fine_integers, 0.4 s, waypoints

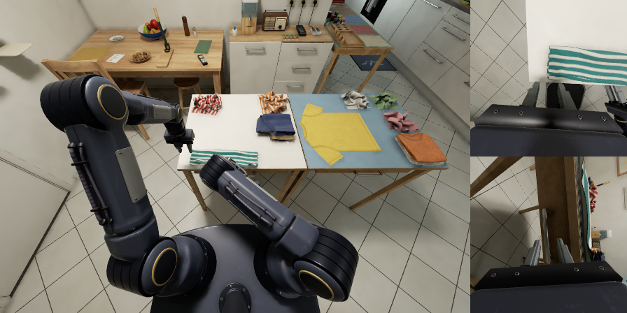R 439 -50 765, 83 35 -44, 47 0 88, 32. L 509 229 932, 0 0 -100, -3 -100 0, 37. Base. Head 0 56. Camera 44 1 1572, 56 0 -83, 0 -100 0
43917,-5009,76512,14463,17985,12627,3232,50905,22940,93176,31384,-507,21,3715,0,0,0,-13,9790

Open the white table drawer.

48163,-4931,73805,14472,17991,12622,3232,50907,22981,93184,31385,-525,23,3715,24,-14,0,-15,9790
